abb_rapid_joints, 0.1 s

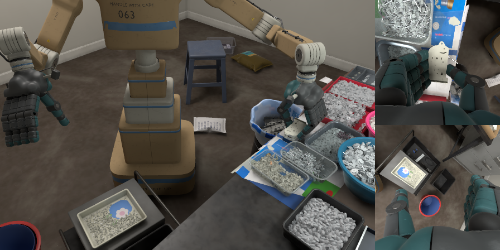R joints 36 27 100 38 -101 33, 643 -250 873, 43 22 -88, 89 -26 37, 156, tips 0 -96 181, 43 93 184, 14 93 184, -14 93 184, -43 93 184. L joints 22 58 76 54 -92 42, 527 605 775, 14 5 -99, -66 -74 -13, 37, tips 0 32 179, 43 -31 183, 14 -31 183, -14 -31 183, -43 -31 183. Torso joints 418. Camera 1357 188 1457, -78 1 -63, 1 100 0
T_ROB_R: MoveAbsJ [36.1,27.3,100.2,38.4,-101.0,32.9], vmax, fine, tool0;
T_ROB_R: g_MoveTo 156.4;
T_ROB_R: Set_thumb [0.0,-95.9,180.6];
T_ROB_R: Set_index [42.7,93.0,183.6];
T_ROB_R: Set_middle [14.2,93.0,183.6];
T_ROB_R: Set_ring [-14.2,93.0,183.6];
T_ROB_R: Set_little [-42.7,93.0,183.6];
T_ROB_L: MoveAbsJ [22.3,58.2,75.9,53.8,-92.0,41.9], vmax, fine, tool0;
T_ROB_L: g_MoveTo 37.0;
T_ROB_L: Set_thumb [0.0,32.1,179.5];
T_ROB_L: Set_index [42.7,-30.7,183.1];
T_ROB_L: Set_middle [14.2,-30.7,183.1];
T_ROB_L: Set_ring [-14.2,-30.7,183.1];
T_ROB_L: Set_little [-42.7,-30.7,183.1];
Set_torso [417.7];

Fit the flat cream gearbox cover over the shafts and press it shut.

T_ROB_R: Set_thumb [0.0,-95.8,180.6];
T_ROB_R: Set_index [42.7,92.8,183.7];
T_ROB_R: Set_middle [14.2,92.8,183.7];
T_ROB_R: Set_ring [-14.2,92.8,183.7];
T_ROB_R: Set_little [-42.7,92.8,183.7];
T_ROB_L: g_MoveTo 22.3;
T_ROB_L: Set_thumb [0.0,26.2,177.7];
T_ROB_L: Set_index [42.7,-25.8,182.0];
T_ROB_L: Set_middle [14.2,-28.7,182.9];
T_ROB_L: Set_ring [-14.2,-28.7,182.9];
T_ROB_L: Set_little [-42.7,-27.8,183.0];
